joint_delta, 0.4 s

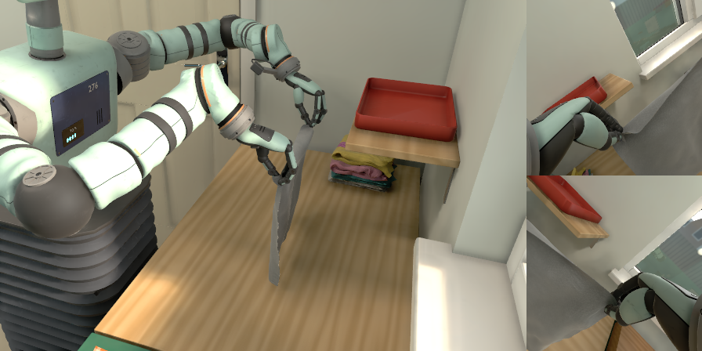R joints 88 49 -57 108 83 -103 105, 559 -66 311, 15 8 -99, 99 6 16, 0, tips 14 39 102, 18 47 105, 3 46 104. L joints 79 75 -55 114 85 -72 86, 559 187 311, 14 -25 -96, -99 4 -16, 0, tips 9 -38 103, 15 -46 105, 3 -46 104. Torso joints 230. Base. Camera 727 -720 723, -25 82 -52, 95 30 2

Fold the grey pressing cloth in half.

R482481499455451539461500t501513494i498489495m501497499 L487468496453463523476500t506485493i502513495m500505498 B500500500
